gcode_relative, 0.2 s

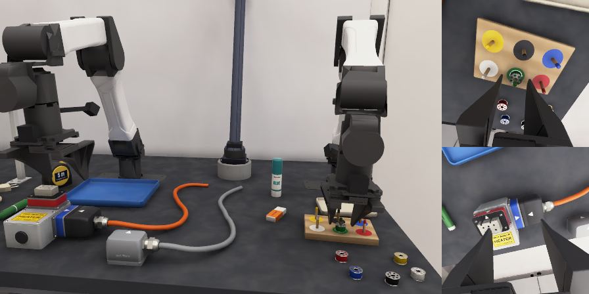R 398 -294 117, -3 3 -100, 7 100 3, 75. L 366 236 38, 0 -4 -100, 2 100 -4, 38. Camera 1026 85 327, -97 -12 -23, -12 99 0

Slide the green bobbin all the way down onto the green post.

T2 G91 G1 X1.5 Y-0.2 Z22.6
